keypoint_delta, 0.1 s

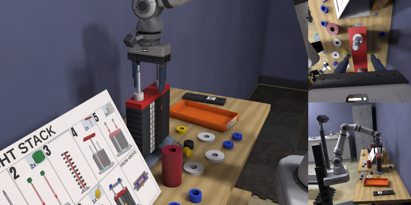R -15 329 910, 0 100 0, -89 0 45, 68. Camera 1378, 0 39 92, 100 0 0

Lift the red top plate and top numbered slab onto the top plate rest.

R500525500500500500500500500
